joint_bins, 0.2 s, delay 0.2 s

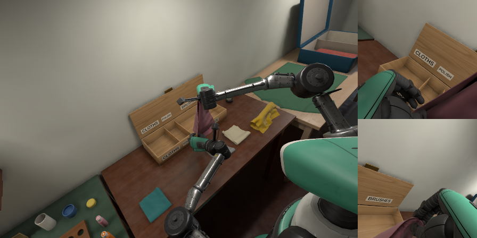R joints 140 19 -122 85 69 -87 99, 635 -147 1173, 33 -27 -90, 70 -57 43, 0, tips 15 46 122, 21 56 126, 4 53 124, -12 50 122, -28 52 109. L joints 75 13 -80 93 2 -81 153, 626 -84 987, 68 -56 -47, -63 -77 1, 9, tips 15 -36 124, 21 -59 125, 4 -60 125, -12 -58 122, -28 -59 109. Torso joints 236. Base. Camera 97 329 1692, 65 -40 -65, -62 -77 -15

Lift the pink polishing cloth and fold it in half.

128 128 128 128 128 128 128 0 128 128 128 128 128 128 128 128 128 128 128 128 128 128 128 128 128 128 128 128 128 128 2 128 127 128 128 130 128 128 130 128 128 130 128 128 131 128 128 128 128 128
